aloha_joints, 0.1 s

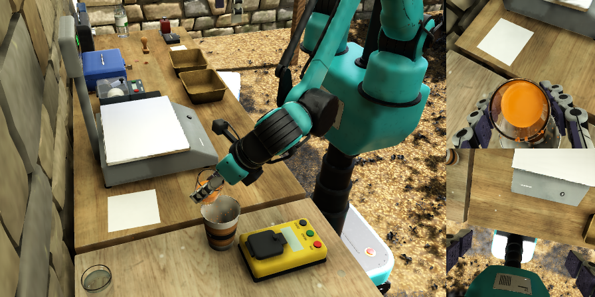R joints -27 12 96 0 90 27, 476 47 437, 0 0 -100, 0 -100 0, 116. L joints 30 48 142 37 84 -82, 624 340 158, 39 -47 -79, -77 -64 0, 56. Torso joints 317. Camera 780 935 717, -25 -76 -59, -95 31 0
[0.518, 0.837, 2.474, 0.646, 1.460, -1.431, 0.49, -0.469, 0.202, 1.678, -0.002, 1.570, 0.470, 1.00, 0.317]

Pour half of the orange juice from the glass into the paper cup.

[0.510, 0.826, 2.463, 0.618, 1.456, -1.422, 0.41, -0.469, 0.201, 1.678, -0.001, 1.570, 0.470, 1.00, 0.317]
